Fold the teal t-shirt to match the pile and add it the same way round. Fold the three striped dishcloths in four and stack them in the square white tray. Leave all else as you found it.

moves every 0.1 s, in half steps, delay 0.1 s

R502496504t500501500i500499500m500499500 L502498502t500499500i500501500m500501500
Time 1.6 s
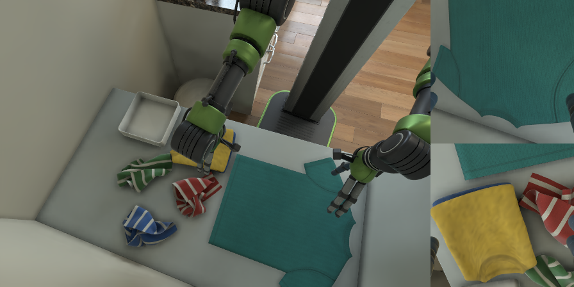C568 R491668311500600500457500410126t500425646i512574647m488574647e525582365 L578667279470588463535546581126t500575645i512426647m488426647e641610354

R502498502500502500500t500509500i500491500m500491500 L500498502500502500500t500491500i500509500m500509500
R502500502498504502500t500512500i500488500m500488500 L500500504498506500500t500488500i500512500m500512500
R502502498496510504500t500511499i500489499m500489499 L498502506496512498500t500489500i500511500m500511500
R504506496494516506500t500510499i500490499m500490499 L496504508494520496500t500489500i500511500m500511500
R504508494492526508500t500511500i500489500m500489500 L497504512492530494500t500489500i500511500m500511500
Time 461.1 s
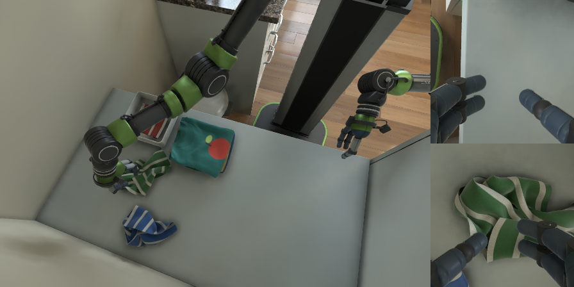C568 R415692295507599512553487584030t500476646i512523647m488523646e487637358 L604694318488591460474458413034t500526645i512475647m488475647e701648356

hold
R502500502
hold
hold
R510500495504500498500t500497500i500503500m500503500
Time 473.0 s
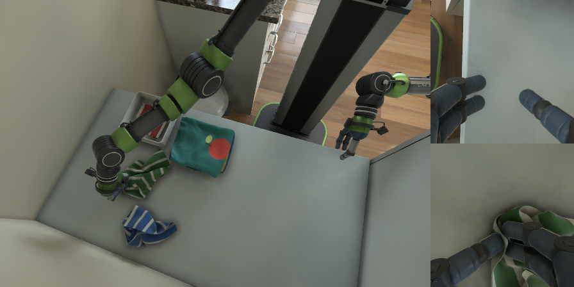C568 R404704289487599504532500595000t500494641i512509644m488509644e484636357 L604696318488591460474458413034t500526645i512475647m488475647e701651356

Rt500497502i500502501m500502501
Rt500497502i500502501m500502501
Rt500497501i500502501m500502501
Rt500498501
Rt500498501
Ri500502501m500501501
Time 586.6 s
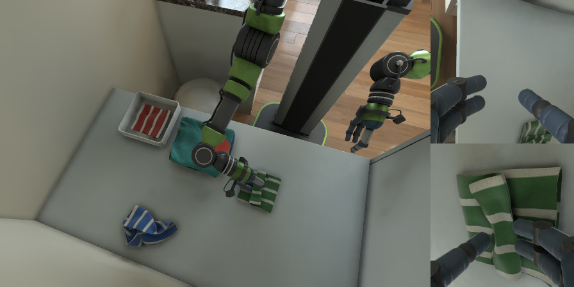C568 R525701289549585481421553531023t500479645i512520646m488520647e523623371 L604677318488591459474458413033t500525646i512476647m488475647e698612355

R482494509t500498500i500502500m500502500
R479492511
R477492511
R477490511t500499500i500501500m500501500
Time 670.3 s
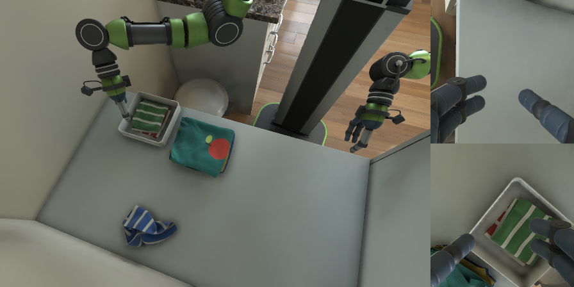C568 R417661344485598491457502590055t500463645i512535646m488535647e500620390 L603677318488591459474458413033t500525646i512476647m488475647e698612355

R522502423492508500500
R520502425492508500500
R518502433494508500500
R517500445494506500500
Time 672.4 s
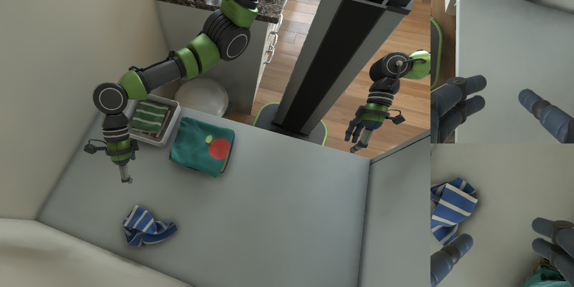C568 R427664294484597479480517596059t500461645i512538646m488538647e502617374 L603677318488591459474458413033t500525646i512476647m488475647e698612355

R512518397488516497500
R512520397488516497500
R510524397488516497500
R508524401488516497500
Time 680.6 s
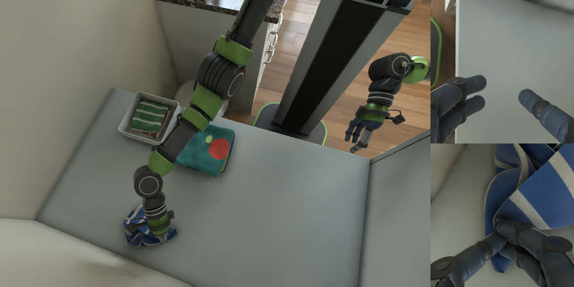C568 R446699251485594471459521589000t500496645i512503647m488502647e498625348 L603677318488591459474458413033t500525646i512476647m488475647e701636355

R502486506i500475485
R502476506
R502468506
R502464506
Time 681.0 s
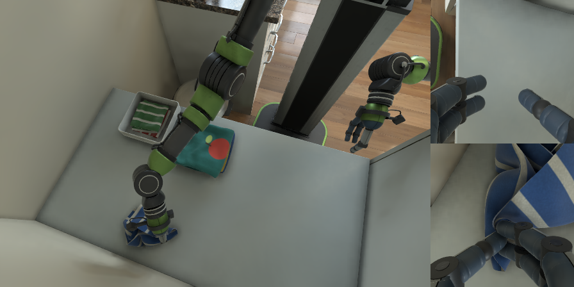C568 R446697251485594471459521589000t500496645i512503647m488502646e499627349 L603677318488591459474458413033t500525646i512476647m488475647e701636355

R502462508
R502462508
R502466508
R502474506
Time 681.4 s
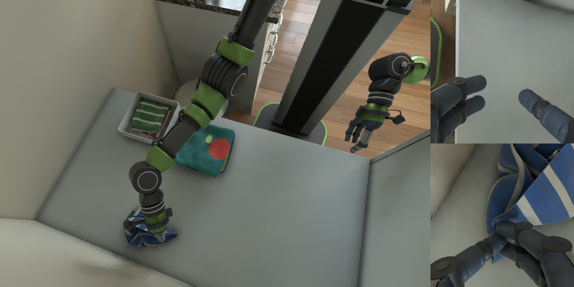C568 R446692252485594471459521589000t500496645i512503647m488502646e500629351 L603677318488591459474458413033t500525646i512476647m488475647e701636355

R502482504
hold
hold
hold
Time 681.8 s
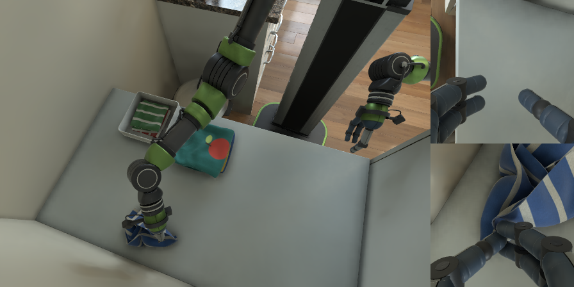C568 R446689252485594471459521589000t500496645i512503647m488502646e501630352 L603677318488591459474458413033t500525646i512476647m488475647e701636355

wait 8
R504494502500502498500
R510488503
R520476503502504496500
R530466504502506496500
R540456506502510494500
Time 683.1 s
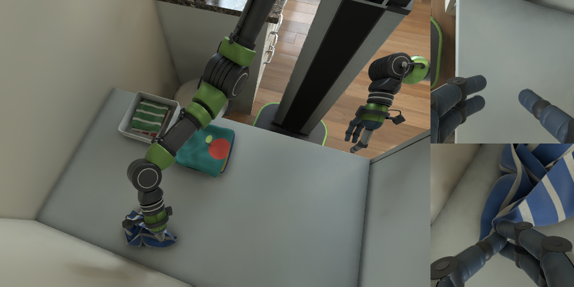C568 R447688253485595471460521589000t500496645i512503647m488502646e502631352 L603677318488591459474458413033t500525646i512476647m488475647e701636355

R548450507502510494500
R552446507502512494500
R555448509504512494500
R557452509504512492500
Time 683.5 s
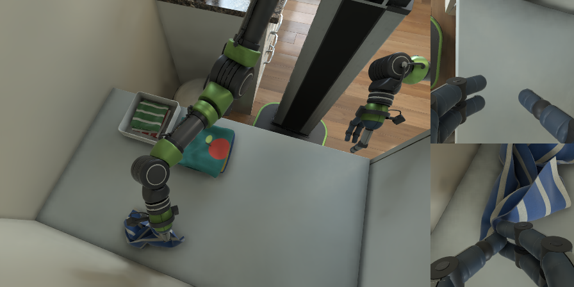C568 R454681253487595473465521591000t500496645i512503647m488502646e506635354 L603677318488591459474458413033t500525646i512476647m488475647e701636355

R557454511504512492500
R559458511504512492500
R561460512504512492500
R561462512506512492500
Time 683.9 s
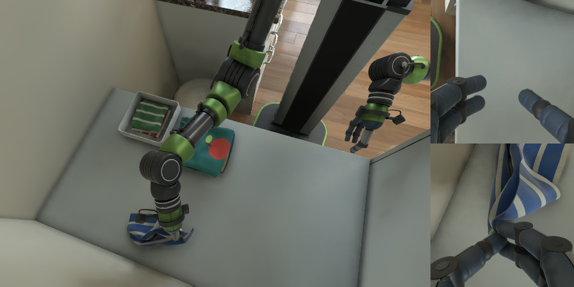C568 R463674254489596475472521594000t500496645i512503647m488502646e511638356 L603677318488591459474458413033t500525646i512476647m488475647e701636355

R563464512506512492500
R563464512506512492500
R565466514506512492500
R565468516506512492500
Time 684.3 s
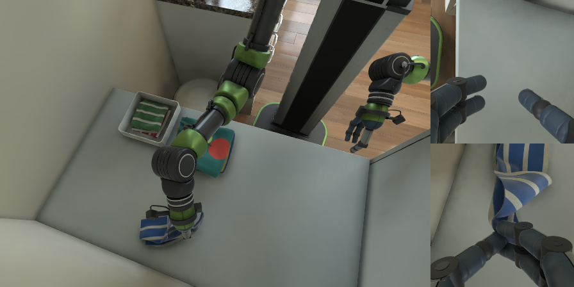C568 R472669256491597478479520596000t500496645i512503647m488502646e515640357 L603677318488591459474458413033t500525646i512476647m488475647e701636355

R567468518505512490500
R569470518505512490500
R569472520505512490500
R569474520506512492500
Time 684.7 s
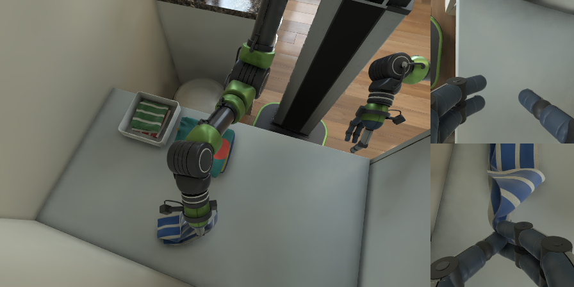C568 R483664258495598481486518597000t500496645i512503647m488502646e519642358 L603677318488591459474458413033t500525646i512476647m488475647e701636355

R569476520506512492500
R567480520506512492500
R561484518504510494500
R549488515504508494500
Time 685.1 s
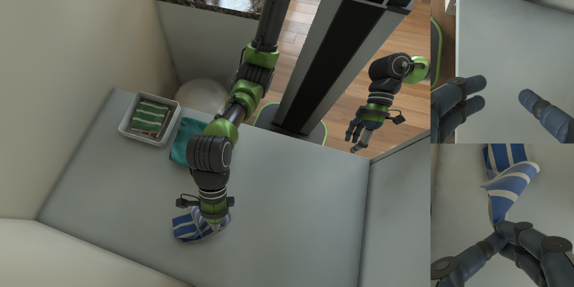C568 R493660261498599484493515599000t500496645i512503647m488502646e524644360 L603677318488591459474458413033t500525646i512476647m488475647e701636355

R535492512
hold
L500500502
hold
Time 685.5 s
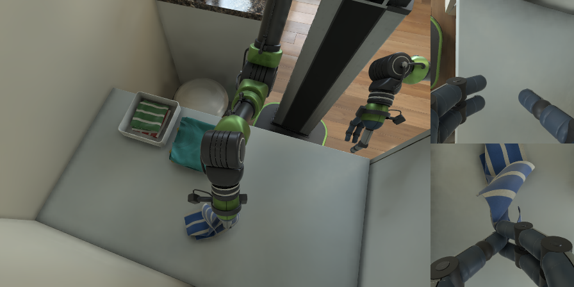C568 R500659263500599486497514599000t500496645i512503647m488502646e526645361 L603677318488591459474458413033t500525646i512476647m488475647e701636355

R502498502
hold
hold
hold
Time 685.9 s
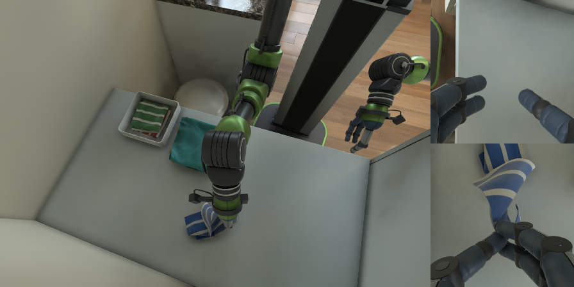C568 R500659263500599486497514599000t500496645i512503647m488502646e526645361 L603677318488591459474458413033t500525646i512476647m488475647e701636355

R500496502
R500488502e500492500 Le500492500
R500480502e500482500 L500500502e500484500
R500470502e500472500 Le500472502
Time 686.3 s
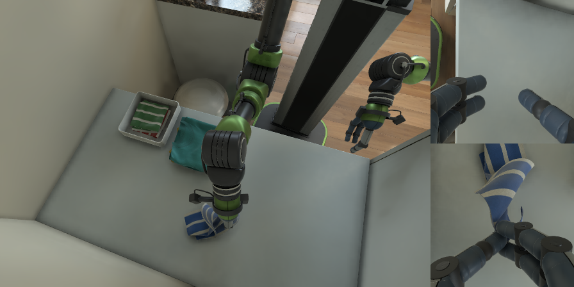C568 R500659263500599486497514599000t500496645i512503647m488502646e526645361 L603677318488591459474458413033t500525646i512476647m488475647e701636355

R500464504e500464500 L500502504e498464502
R500456504e500456500 Le498458502
R500450504e500450500 Le496454500
R498446502e500446500 Le496450502
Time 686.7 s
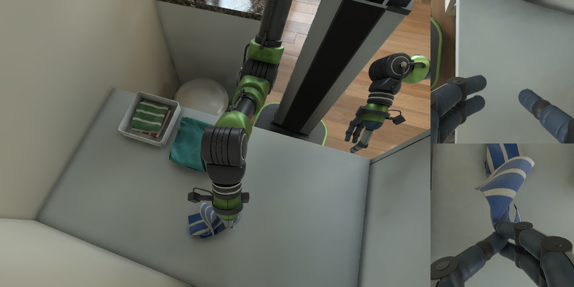C568 R500654263500599486497514599000t500496645i512503647m488502646e526640361 L603677318488591459474458413033t500525646i512476647m488475647e701631355

R498444502e500444500 Le494448502
R500442502e500442500 L500500502e494448502
R500442502e500442500 Le492448502
R500444502e500444500 Le492450502
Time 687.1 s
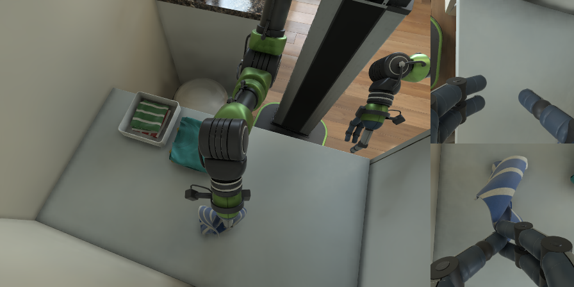C568 R500645263500599486497514599000t500496645i512503647m488502646e526632361 L603678318488591459474458413033t500525646i512476647m488475647e700623355

R500448502e500448500 L500498502e490454503
R500452502e500454500 Le492460502
R500460502e500460500 Le492466502
R500468502e500470500 L500498502
